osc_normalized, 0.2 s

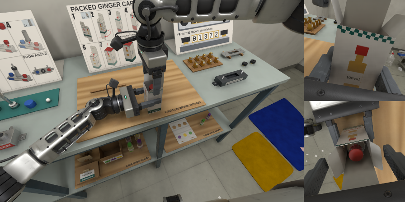R 437 -60 157, 0 0 -100, 99 17 0, 90. L 440 -74 82, 17 -99 0, -99 -17 0, 55. Base. Head -9 51. Camera 115 -12 453, 62 -10 -78, -16 -99 0

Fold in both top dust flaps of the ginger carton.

[-0.002, 0.001, -0.001, 0.000, 0.000, 0.000, 0.08, 0.000, 0.000, 0.000, 0.000, 0.000, 0.000, 0.18, 0.000, 0.000, 0.000, 0.000, 0.000]
